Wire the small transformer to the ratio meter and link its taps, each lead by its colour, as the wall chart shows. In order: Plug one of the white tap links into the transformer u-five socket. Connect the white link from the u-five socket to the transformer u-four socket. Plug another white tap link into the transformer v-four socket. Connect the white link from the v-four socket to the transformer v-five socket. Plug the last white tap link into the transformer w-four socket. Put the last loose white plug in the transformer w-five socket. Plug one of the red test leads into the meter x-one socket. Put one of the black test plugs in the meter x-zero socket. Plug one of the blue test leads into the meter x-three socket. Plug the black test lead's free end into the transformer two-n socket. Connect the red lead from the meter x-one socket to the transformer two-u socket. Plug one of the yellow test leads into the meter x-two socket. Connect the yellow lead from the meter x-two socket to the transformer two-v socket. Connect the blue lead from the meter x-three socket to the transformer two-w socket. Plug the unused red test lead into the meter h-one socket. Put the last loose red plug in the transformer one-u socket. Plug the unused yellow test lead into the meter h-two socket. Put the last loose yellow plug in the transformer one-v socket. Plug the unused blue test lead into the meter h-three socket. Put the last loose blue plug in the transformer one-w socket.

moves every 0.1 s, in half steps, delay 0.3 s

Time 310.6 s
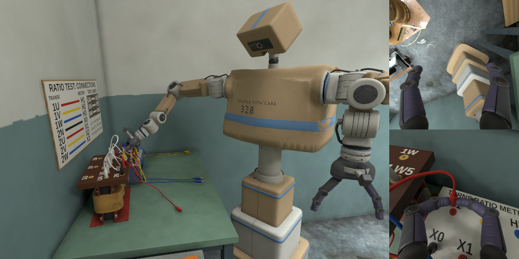C513 R394594515425556464457500590007t500487630i500510631e474515572 L598586377500600500404500528126t500575646i500426647e643504355

R504506501502504501500
R504506501501506503500
R504506501501506503500
R504506501t500509495i500486491
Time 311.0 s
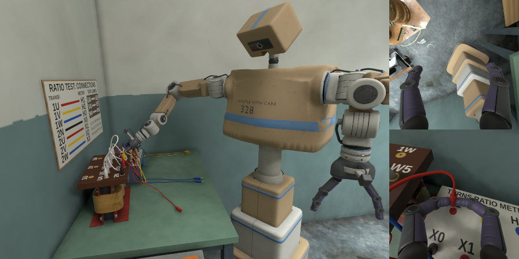C513 R395596516424555467459499591007t500487630i500510631e473516571 L598586377500600500404500528126t500575646i500426647e643504355

R503506502i500487492
R502506501
R502506501
R501506498
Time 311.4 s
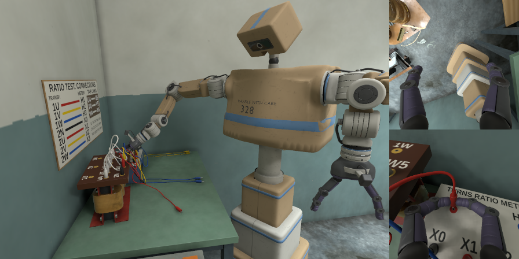C513 R395598516422555469462498593007t500487630i500510631e472517569 L598586377500600500404500528126t500575646i500426647e643504355

R501506498
R502508501i500486491
R502508501t500511493i500483489
R503494499t500513492i500480487
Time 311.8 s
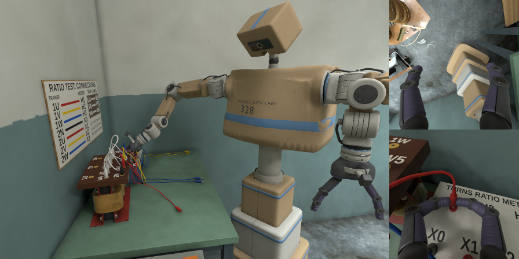C513 R395600516422555469462498593007t500487630i500510631e471518568 L598586377500600500404500528126t500575646i500426647e643504355

Ri500479486
hold
Rt500514492
R502498501
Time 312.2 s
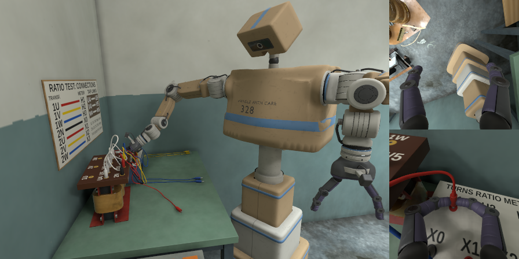C513 R395600516422555469462498593006t500487630i500510631e471518568 L598586377500600500404500528126t500575646i500426647e643504355

hold
Rt500511493i500481488
R504498501t500508495i500485491
R504500501
R506500502t500510494i500484490
R506500502t500511493i500482488
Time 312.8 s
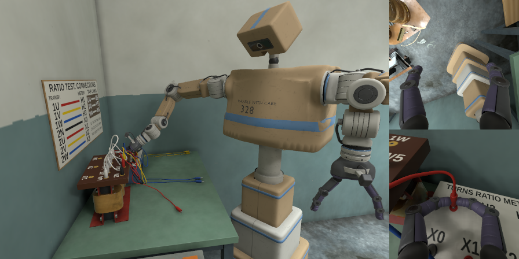C513 R395600516422555469462498593006t500488630i500511631e471518568 L598586377500600500404500528126t500575646i500426647e643504355

R508500503t500513492i500479486
Rt500514491i500477484
R508502503t500516489i500475481
R509500501t500518488i500473479
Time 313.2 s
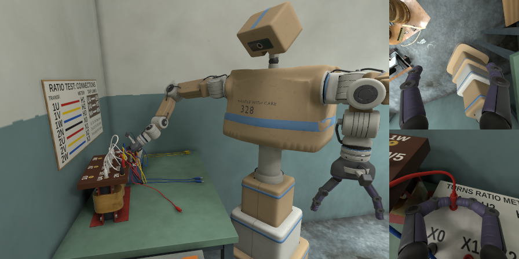C513 R396600516422555469462498593006t500488630i500511631e471518568 L598586377500600500404500528126t500575646i500426647e643504355

hold
hold
R506500502t500518487i500472478
hold
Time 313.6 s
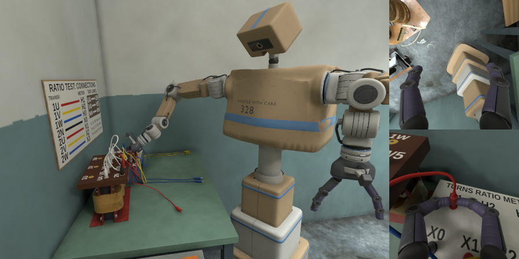C513 R396601516422555469462498593006t500488630i500511631e471518569 L598586377500600500404500528126t500575646i500426647e643504355

R508502503
R508504503
R508510503
R508514503
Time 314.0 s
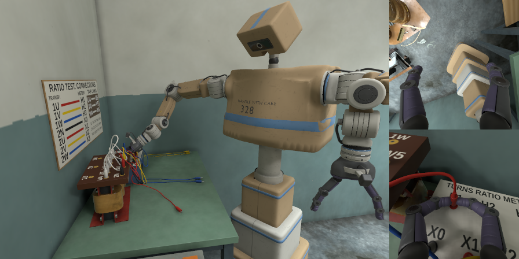C513 R396601516422555469462499593006t500488630i500511632e471518569 L598586377500600500404500528126t500575646i500426647e643504355

R508516503502502501500
R509518501
R509520501502500501500
R508524503
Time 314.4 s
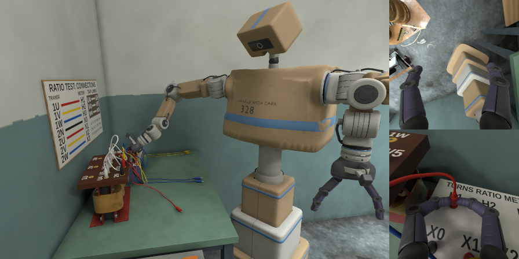C513 R396602516422555469463499593006t500488630i500511632e471518568 L598586377500600500404500528126t500575646i500426647e643504355

R500498500500500500500
hold
R500494500
hold
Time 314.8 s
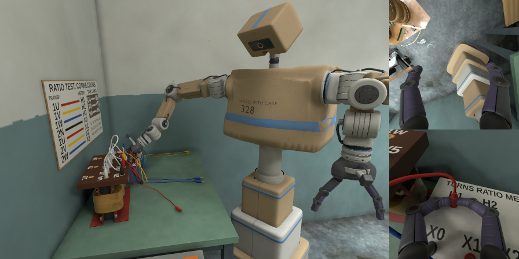C513 R396603516423556470463499593006t500488630i500511632e470519567 L599586377500600500404500528126t500575646i500426647e643504355

hold
hold
R500492500498502506500
hold
hold
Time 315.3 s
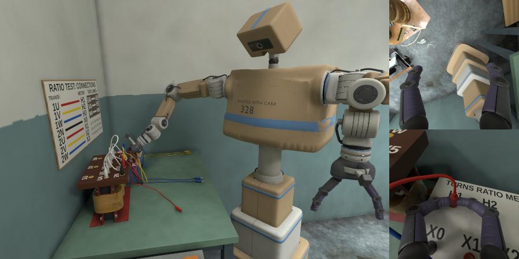C513 R396603516423557470463499593006t500488631i500511632e471518568 L598586377500600500404500528126t500575646i500426647e643504355

R500494500
R500498500
R500502500
R500508500
R500512500
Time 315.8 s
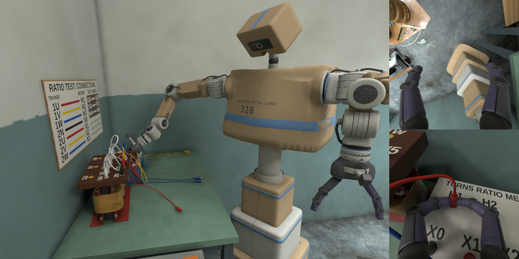C513 R396602516423556470463500593006t500488631i500511632e471518568 L598586377500600500404500528126t500575646i500426647e643504355

R500518500
R500522500
R502526501
R499500502499500502500
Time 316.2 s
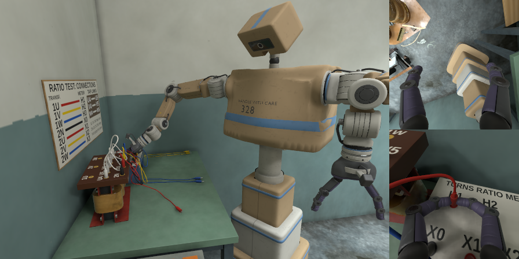C513 R396603516422555470463500593006t500488630i500511632e470519567 L599586377500600500404500528126t500575646i500426647e643504355

R499498502
hold
hold
hold
